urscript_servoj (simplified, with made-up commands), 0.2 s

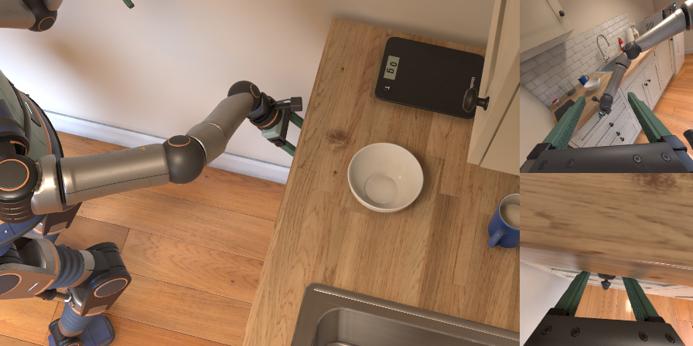R joints 83 17 -120 57 -124 58 104, 656 -256 36, 50 -39 -77, -65 -76 -4, 59. L joints 42 7 4 108 85 -98 128, 449 57 384, 14 -97 -21, -93 -5 -37, 80. Torso joints 330. Camera 82 -1012 1740, 23 39 -89, 86 -50 0
right: servoj([1.4472, 0.3033, -2.0893, 0.9917, -2.1627, 1.0193, 1.8226])
right: rq_move(67)
left: servoj([0.7344, 0.1155, 0.0675, 1.8896, 1.4766, -1.7125, 2.2421])
left: rq_move(0)
set_torso([0.330])

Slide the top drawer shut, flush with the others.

right: servoj([1.5088, 0.3374, -2.0847, 1.1405, -2.1736, 1.1008, 1.8833])
right: rq_move(1)
